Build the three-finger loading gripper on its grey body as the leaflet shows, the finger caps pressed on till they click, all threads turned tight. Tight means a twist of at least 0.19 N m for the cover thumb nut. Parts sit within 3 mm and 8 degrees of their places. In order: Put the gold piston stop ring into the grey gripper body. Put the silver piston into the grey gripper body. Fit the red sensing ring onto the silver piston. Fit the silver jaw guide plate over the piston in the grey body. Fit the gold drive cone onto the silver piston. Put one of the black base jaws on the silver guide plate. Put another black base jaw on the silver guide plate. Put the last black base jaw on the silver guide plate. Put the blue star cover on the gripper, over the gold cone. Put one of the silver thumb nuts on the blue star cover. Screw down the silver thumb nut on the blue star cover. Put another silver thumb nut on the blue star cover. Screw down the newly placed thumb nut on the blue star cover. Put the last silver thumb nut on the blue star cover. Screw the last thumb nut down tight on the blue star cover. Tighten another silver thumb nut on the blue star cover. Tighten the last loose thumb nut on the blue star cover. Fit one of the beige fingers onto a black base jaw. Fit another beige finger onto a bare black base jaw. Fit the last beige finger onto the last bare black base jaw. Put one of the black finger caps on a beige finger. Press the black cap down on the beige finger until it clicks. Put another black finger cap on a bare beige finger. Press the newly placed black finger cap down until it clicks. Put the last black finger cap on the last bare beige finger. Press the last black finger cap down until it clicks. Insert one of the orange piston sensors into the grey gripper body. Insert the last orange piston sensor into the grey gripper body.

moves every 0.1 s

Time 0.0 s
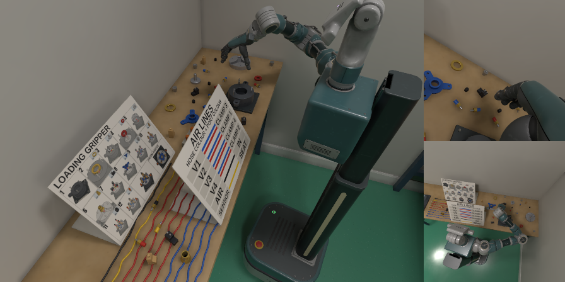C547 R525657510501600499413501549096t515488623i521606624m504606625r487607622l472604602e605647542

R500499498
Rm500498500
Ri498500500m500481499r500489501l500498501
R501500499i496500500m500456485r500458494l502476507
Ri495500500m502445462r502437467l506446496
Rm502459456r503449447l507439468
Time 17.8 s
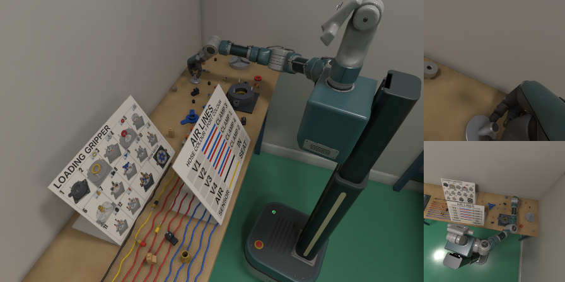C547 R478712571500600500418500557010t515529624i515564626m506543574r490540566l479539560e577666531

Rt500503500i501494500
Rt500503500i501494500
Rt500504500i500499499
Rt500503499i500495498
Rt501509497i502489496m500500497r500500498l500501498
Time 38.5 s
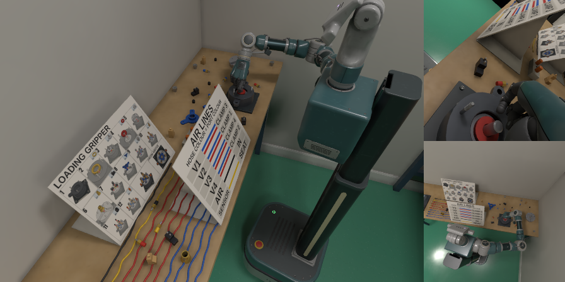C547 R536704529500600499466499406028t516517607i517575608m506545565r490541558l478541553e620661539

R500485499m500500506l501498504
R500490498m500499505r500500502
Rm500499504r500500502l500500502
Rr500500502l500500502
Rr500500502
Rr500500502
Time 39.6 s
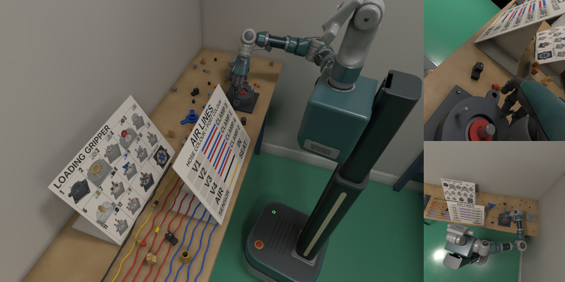C547 R536700530500600499466499406096t516476617i519621611m504602616r486577614l472556601e620660539

Rt497481488r500568499l490577498
Rt499493493r500542487l498549479
Rt501498497r502512493l502514488
R500498500t501500499m500500501r501502499l502505494
R501491504500504500500t500501500
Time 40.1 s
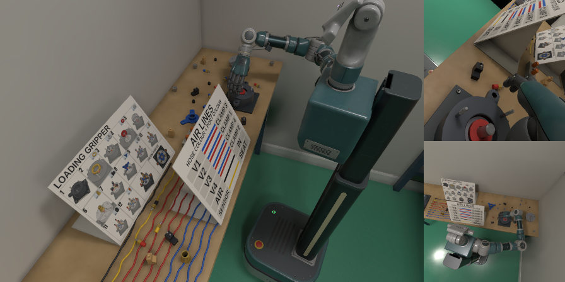C547 R536700530500600499465499406096t515464606i521629608m504630609r487631605l470623586e620659540

R501484510500509500500l500502498
R503484522500517500500l500501499
R504489532500525500500
R505494539500530500500
R505497541501532500500
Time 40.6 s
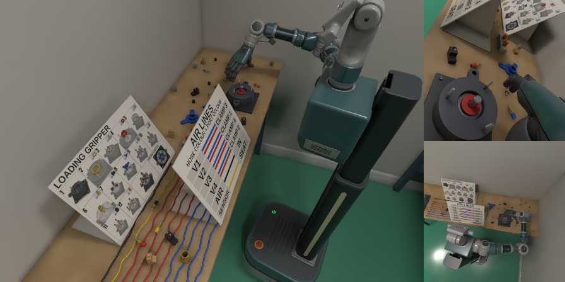C547 R537694543500600499435499424096t515465607i521629608m504629609r487630605l470624584e627655540

R506499541501533500500
R505500541501533500500e517487498
R505499542501533500500
R505499542501533501500
R505499541501533501500
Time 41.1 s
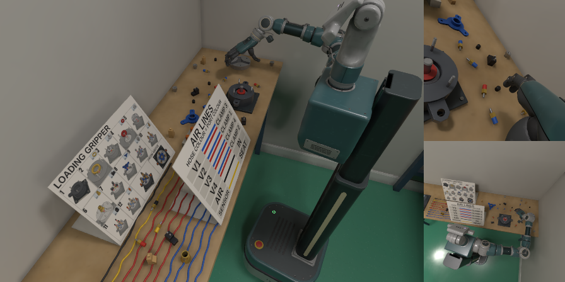C547 R540694569500600499401500483096t515465607i521629608m504629609r487630605l470624584e635649539

R505499541501532500500
R505500541501532500500
R505501541501533500500
R505501541501533500500
R505501541501533500500
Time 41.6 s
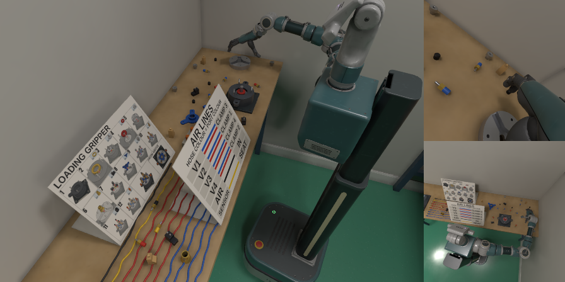C547 R543695593500600499410500543096t515465607i521629608m504629609r487630605l470624584e635649539

R504503541501533500500
R504506541501532500500
R504514537501529499500
R504522531501526499500
R502526520501517499500
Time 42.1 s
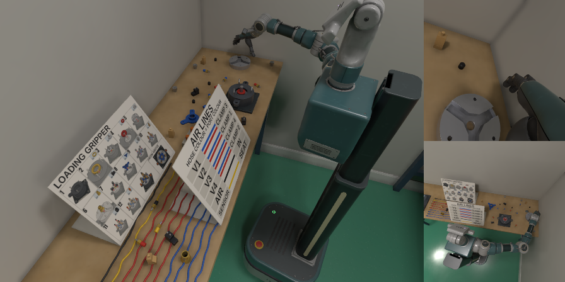C547 R545701612500600499442501582096t515465607i521629608m504629609r487630605l470624584e625654540

R501525509501508500500
R500516502501503500500
R501505499
hold
hold
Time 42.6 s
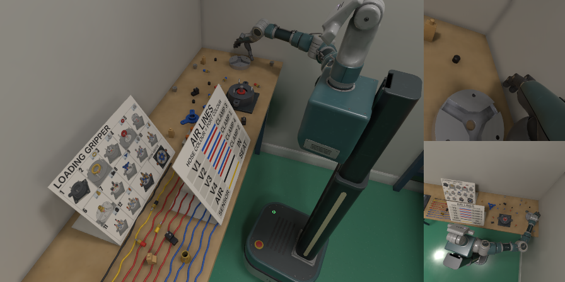C547 R545708615500600500449500586096t515465607i521629608m504629610r487630605l470624584e622656540

R491508495e491502501
R484516492501499500500
R488521493
R497521496t500502502i500497503m500497503r500497503l500499502
R501516498500500500500t500503504i500495504m500494504r500494505l501497504
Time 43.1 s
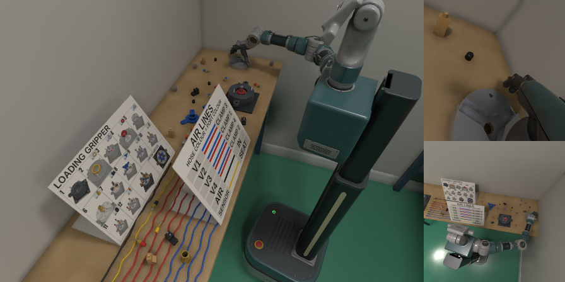C547 R541718613500600500448500585096t515466608i521628609m504628611r487629607l470624585e619659540

R501509498i500495505m500494505
R500504498t500503503i500495504m500494504r500494504l502495505
R500501499t500503503i500495504m500495504r500495504l501495505
Rt500504503i500493505m500495504r500495504l501496504
Rm500500499r500495504l500497503
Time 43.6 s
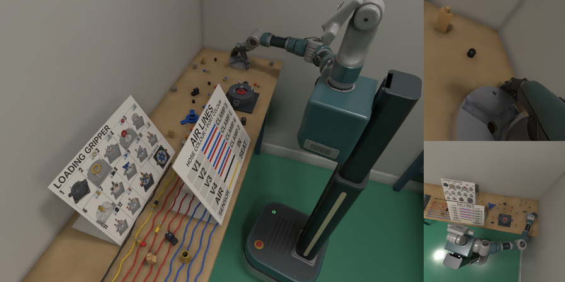C547 R540720613500600500448500585096t515471613i521621615m504621617r487621613l471617592e618660540

Rt500503502i501500500m500501499r500495504l500497503
Rt500503502i500500499r500494504l500496504
Rt500504502i500500499r500494503l500496504
Rt500504503r500499500l500495504
Rt500504502l500495503
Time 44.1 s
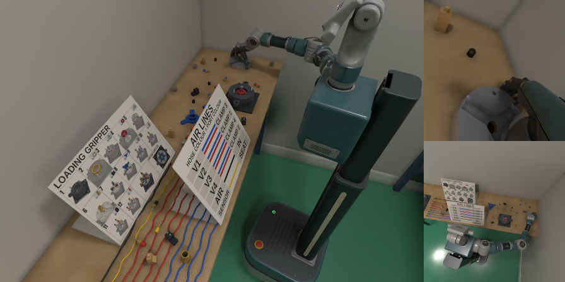C547 R540720613500600500448500585096t515477617i521621614m504622616r487616617l472610599e618660540

Rt500504502l500493504
Rl500493505
Rt500503502l500495503
Rl500496502
hold
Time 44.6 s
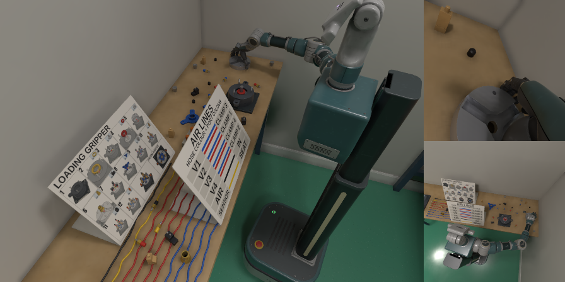C547 R540720613500600500448500585096t515481619i521621614m504622616r487617616l472599605e618660540

Rt501502501
Rt501505503
Rt500504502l500508496
Rt500516504i500493504m500495502r500498501l500515491
Rt500533505i499485506m500491503r501496501
Rt501544503i499479507m500488503r501494502
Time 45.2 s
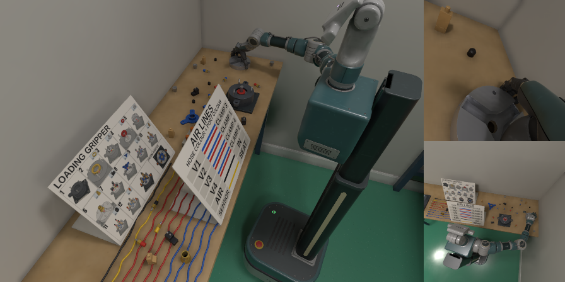C547 R541720613500600500448500585096t515485621i521621615m504620616r487617616l472611598e618660540

hold
Rt500539503i499479507m500488503r501492503
hold
R500497498t499538503
R501492498m501488503
R501483498
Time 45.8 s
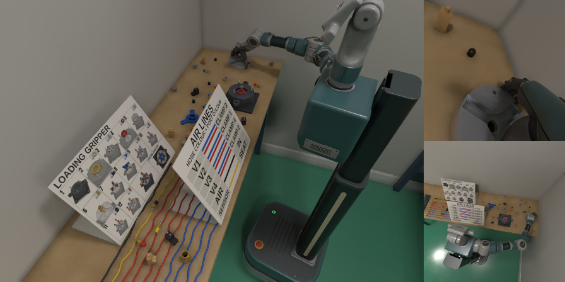C547 R541719613501600500448500585096t515487621i521620615m504620616r487616616l472613596e619660540

R500468494500498500500
R499456486500495500500
R499452476500491500500
R499455468500488500500
R498462461500485500500
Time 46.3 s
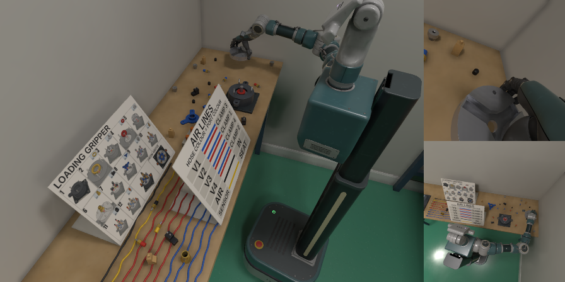C547 R540700604501600500438500578096t515487621i521620615m504620616r486616616l472613596e626653540

R498468457500483500500t498538503i499479507r502493502
R498475455500482500500
R498480453500481500500
R497486452499480500500
R497490451499480500500
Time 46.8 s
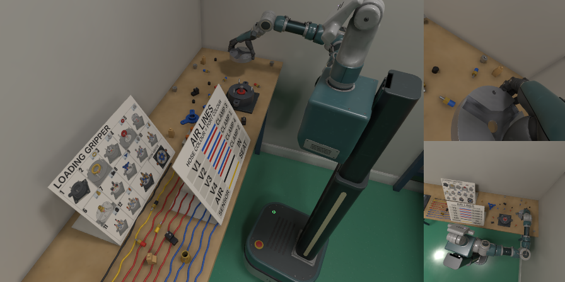C547 R539688578501600501413500550096t514487621i522620615m505620616r487616616l472613596e638646538

R497494451499480500500
R498496450499480500500t500538503m499488503r503492503
R498498450500480500500
R497498450500480500500
R497498451499480501500
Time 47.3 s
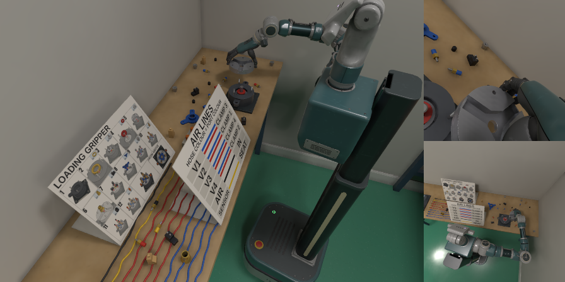C547 R538687552501600501401501515096t514487621i522620615m504620616r487616616l472613596e643643536

R497498451499480501500
R498500452499481500500t501538503i498479507
R498503455499482500500
R498509465500486500500
R499512477500491500500
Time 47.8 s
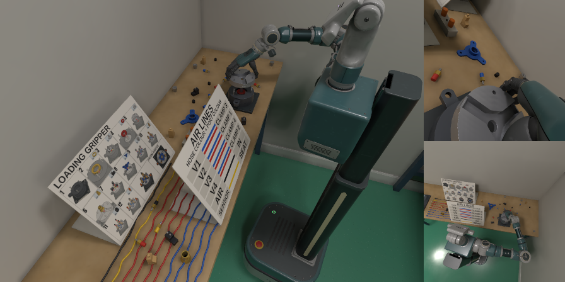C547 R537691530500600500401501484096t515487621i522620615m504620616r487616617l472613596e643643537

R500508489
hold
R500498498500500500500
R500497498
hold
R502498499501500502500
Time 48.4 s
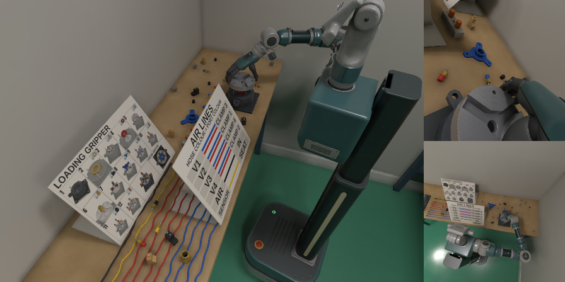C547 R537692528501600500402501482096t515487621i522620615m504620616r487616617l472613596e642644537

R503500499502501502500
R503502499502501502500
R501503499
R500503499
R500503499
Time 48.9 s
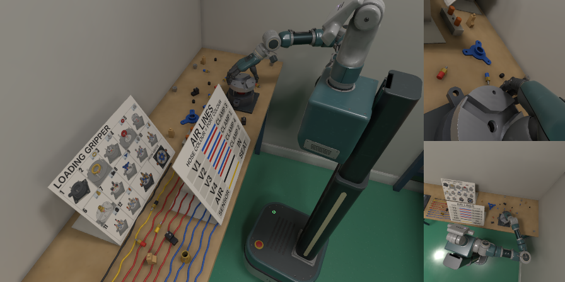C547 R538694529498600502402499483096t515487621i522620615m504620616r487616617l472613596e644643536

R500503499
R500503498t501537503i497479507m499488503r504493502
R500503498
R500503498
R500503498
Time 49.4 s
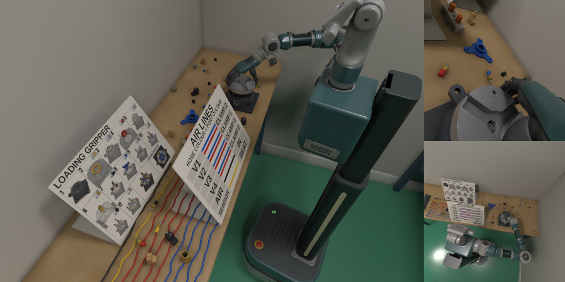C547 R538698529498600502402499483096t515486621i521620615m504620617r487615616l472613596e644643536

R500503498t500537503r504492503
R501503498
R501503498
R500503498r504494502
R500505498
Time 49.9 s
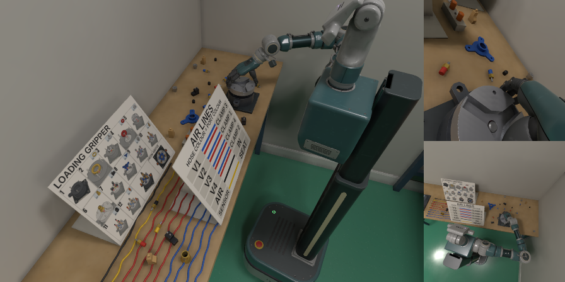C547 R538700529498600502402498483096t515486621i521620615m504620617r487615617l472613596e644644536

R500498499
hold
hold
hold
hold
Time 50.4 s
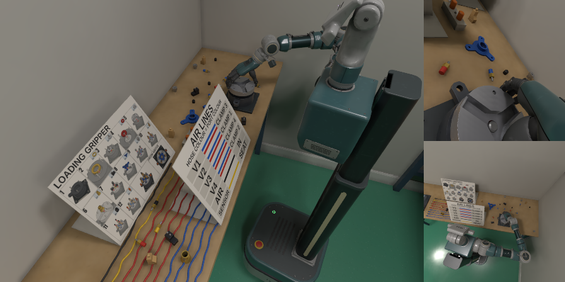C547 R538700529498600502402499483096t515486621i521620615m504620617r487616617l472613596e644644536

Rt499537503i498479507
R500497498
R501499498
R501501498501500499500
R501502498
R500502498
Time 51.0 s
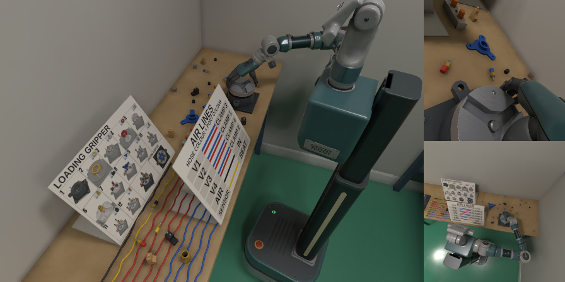C547 R538701529499600502402500483096t515486621i521620615m504620617r487616617l472613596e644644536

R501502498
R501502498
R501503498
R501503498
R500501498
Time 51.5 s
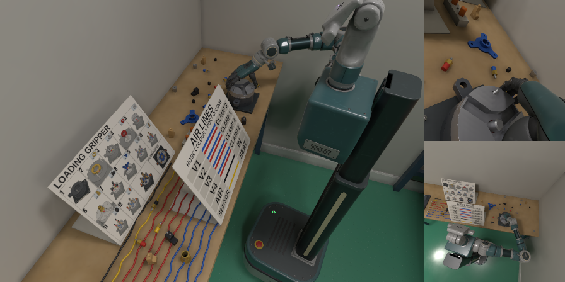C547 R538703529499600502402500483096t515486621i521620615m504620617r487616617l472613596e643645536

hold
Rt499536503r504493502
hold
R501500499t501532504i498481507m499489503r503493502
Rt499514503i499492504m500495501r502497501
R501499498t500499500i500501500m500501500r500501500
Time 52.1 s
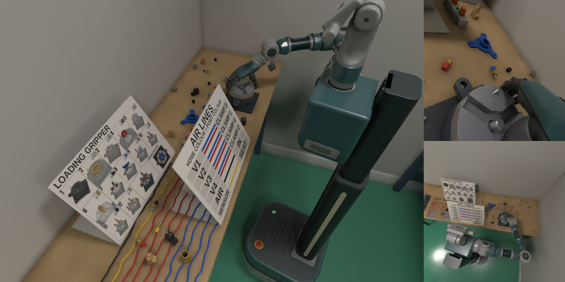C547 R538704529499600502402499483096t515485621i521621614m504621616r487616616l472613596e643645536

Rt500499499i500501499m500501499r500501499l500501499
Rt500499499i500501499m500502499r500502499l500502498
Rt500499499i500501498m500502498r501502498l500503497
Rt499497499i500503497m500504497r501504497l500504496
R500499499t501488494i500507493m500507493r501509492l498508492
Rt499485491i500507495r500509493l498506494
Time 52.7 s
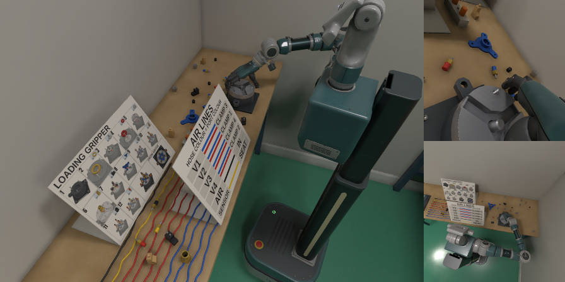C547 R538704529499600503402500483096t515476617i521627609m504628611r487624610l471620589e643645536

Rt500489492i500504497m500502498r500506495l499504496
Rt500495495m500499501l500502498
Rt501498498i500498502l500501499
Rt501498499i500497503m500499501
R500498498i500498502
R500497498
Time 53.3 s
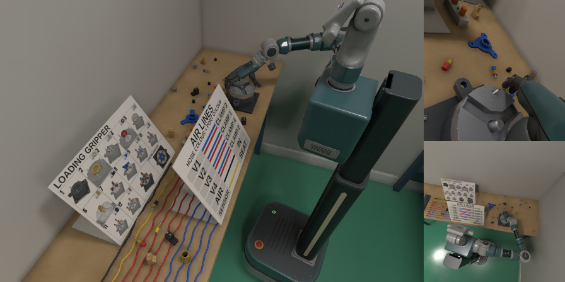C547 R538704529499600503402500483096t515467609i521627610m504628611r487628607l470623586e643645536

R500490499
R501481499
R499470497
R497462494
R493454492499499500500
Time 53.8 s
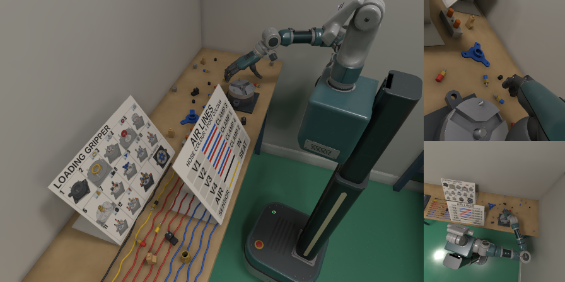C547 R537691528499600503402499483096t515466609i521627610m504627611r487628607l470623586e643643536

R490447490499498500500
R489443488499498499500
R489442487499498499500
R489444487500497500500e466502509
R489447488500498500500
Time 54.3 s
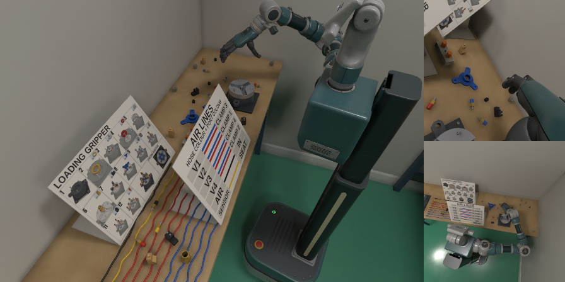C547 R531659522499600502402500478096t515466609i521627610m504627611r487628607l470623586e629647541

R491457490499498499500
R493468492
R497481495
hold
hold
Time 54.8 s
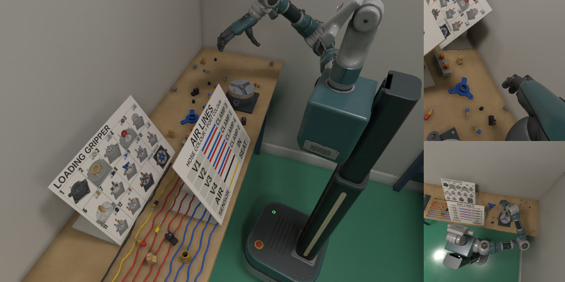C547 R529647520500600501403500476096t515466609i521627610m504627611r487628607l470623586e617645542

hold
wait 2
R500499498
R499500498
hold
hold
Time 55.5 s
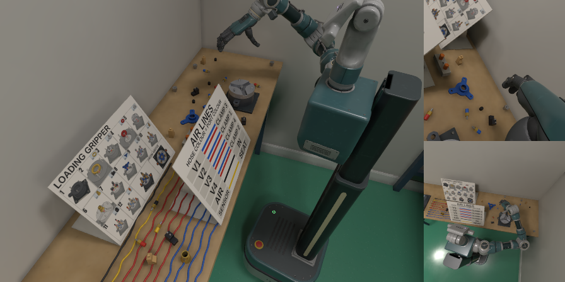C547 R528647520500600501403500476096t515466609i521627610m504627611r487628607l470623586e616645542

hold
hold
B499504501
B497511502
B495518503
B494525504
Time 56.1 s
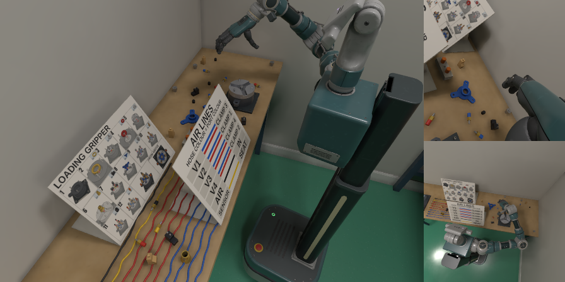C547 R526647514500600501403500476096t515466609i521627610m504627611r487628607l470623586e614645539

B492531505
B490537506
B489543507
B488548508
R500499498 B486553508
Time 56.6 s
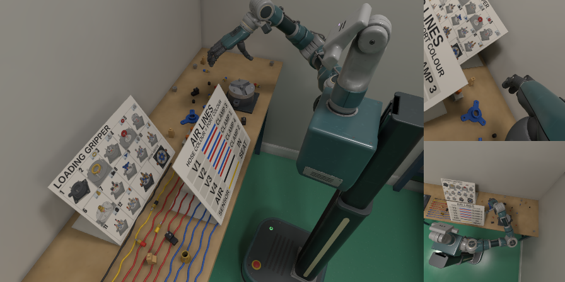C547 R519647493500600501404500474096t515466609i521627610m504627611r487628607l470623586e606645518

B485557509
B484560510
B483563511
B482566511
B482569511
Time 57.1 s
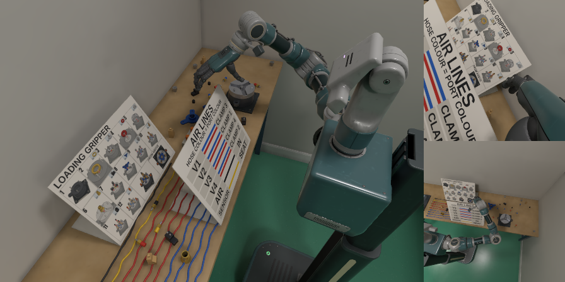C547 R507647456500600501405500470096t515466609i521627610m504627611r487628607l470623586e594645484

B481570512
B481570512
B481570512
B482569511
B482568511
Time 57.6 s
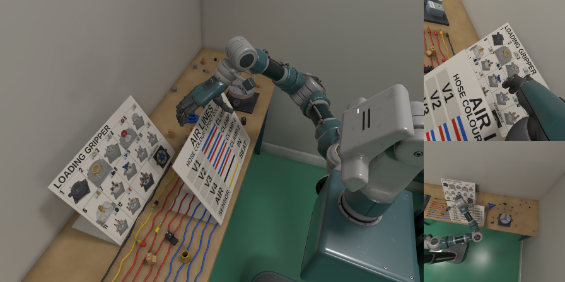C547 R496647413500600501406500466096t515466609i521627610m504627611r487628607l470623586e581645446

B482566511
B483564511
B484560510
B485557509
B486552508
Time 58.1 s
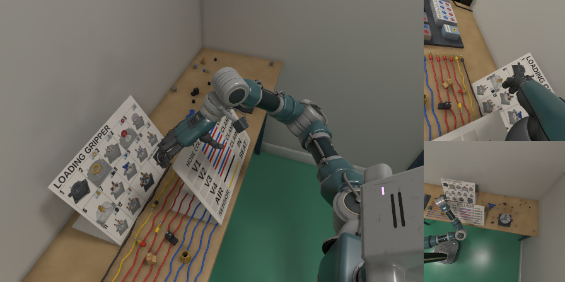C547 R487647372500600501408500462096t515466609i521627610m504627611r487628607l470623586e571645411

B488547508
B489542507
B491537506
B492531505
B494524504
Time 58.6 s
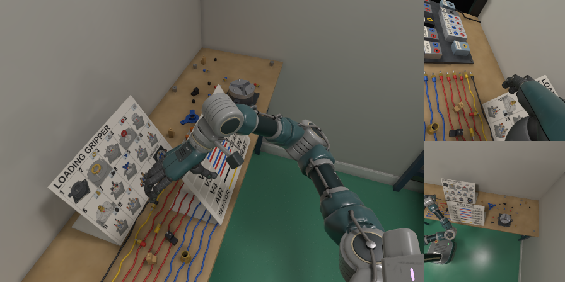C547 R482647349500600501408500460096t515466609i521627610m504627611r487628607l470623586e566645388

B495517503
B497511502
hold
hold
hold
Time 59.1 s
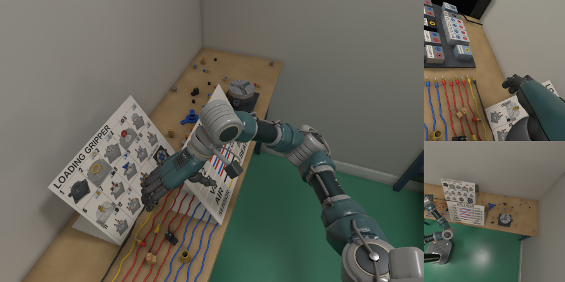C547 R481647345500600501409500459096t515466609i521627610m504627611r487628607l470623586e564645383

hold
hold
hold
Rt500502502i499497503m500493503r500498501
Rt501508507i497491508m500465506r500480507l501492508
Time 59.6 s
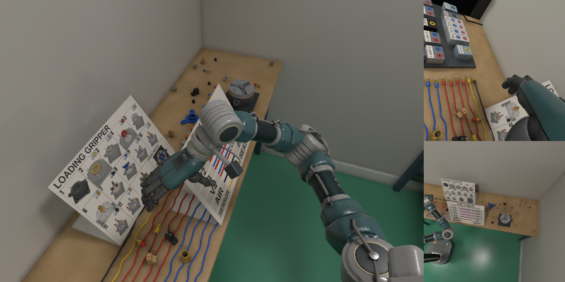C547 R481647344500600501409500459096t515467610i521626611m504623613r487626608l470623586e564645383

Rt502515511i495484512m501430488r500434500l503461520
Rt499518511i495482511m502430469r502421474l507427504
Rt500514507i497486507m502455463r503440456l508427470
Rt499508503r502475463l505457457
Rm501496491r501494483l502490470
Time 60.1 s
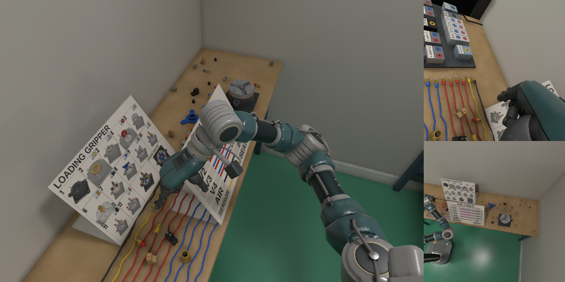C547 R481647344500600501409500459073t516487623i515606624m506545580r489541574l478539572e564645383

Rm500498494l500500488
R500502498t499508502i499498501r501500495l501500495
R498512496t499514502i499492502
R496526493t500517501i500489501m500500499r500500497
R496544493t500512500i500487501
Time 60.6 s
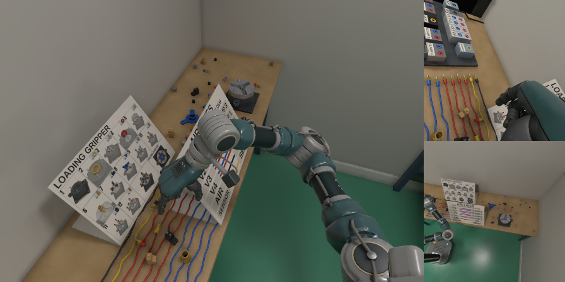C547 R480655343500600501409500459051t515503625i515595626m506543575r490540566l479539559e565647383

R496558493500499500500t500510500i500489500
R496566493t500511500i500489500
R496568493500499501500t500514500i500489500
R497568493500499501500i500489500
R497563494500499500500t500502500i500490500
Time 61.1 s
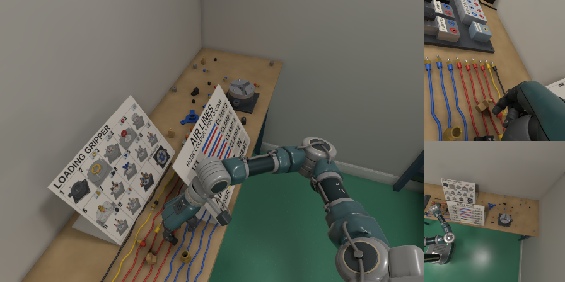C547 R478688340500600500409500458028t515518625i515579626m506543574r490540566l479539559e574656382

R498550495500499500500t500501500i500495500
R499536497t500502499i500495499
R500519498t501514497i502486497m500500497r500501498l500501498
Rt500501500i500498500m500501500r500501500l500500501
Ri500503501m500500501r500500501l500500501
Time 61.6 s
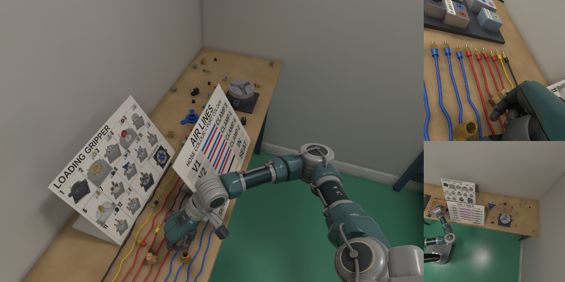C547 R477705339500600500410500457013t516527623i516566624m506543573r490541565l479539558e575661380

R500499499i499507501r500500501
R501501498
R504508491
R508515484e504501500
R506518488
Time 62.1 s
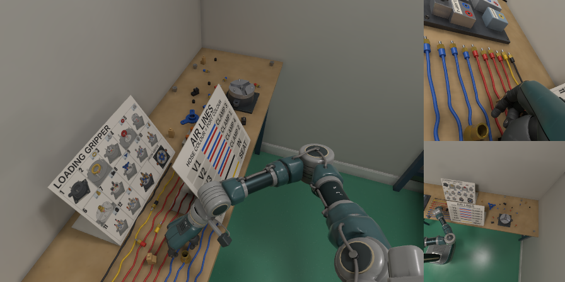C547 R479709335500600500410500457022t515521624i515573625m506543575r490541566l479539560e575661380

R502517495t500504500i499498500
R500513499t500506500i500496500
R500508499
R501504498t500505500i500496500
R501502498t500504500i500496500
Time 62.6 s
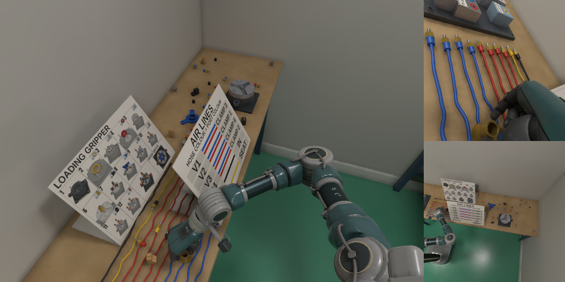C547 R479714335500600500410500457015t515527624i515570625m506543574r490541566l479539560e576663380

R501500499t500504500i500496500
Rt500499500i500496500
Ri500496500
Rt500498500i500496500
Rt500505499i500497499m500500499
Rt501511498i501493498m500500497r500500497l500500498
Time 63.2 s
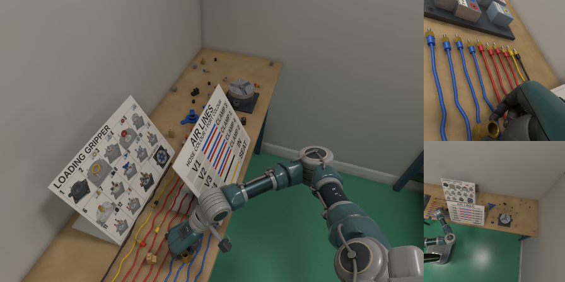C547 R479715335500600500410500457010t515528624i515564625m506543574r490541566l479539560e576663380

Rt501516496i501488496l501500497
R501499499t501514496i502488496m500500497r500500497
Rt501514496i502486496m500500497r500500497l501501497
Rm500500497r500500497
Rm500500497r500500497l500500498
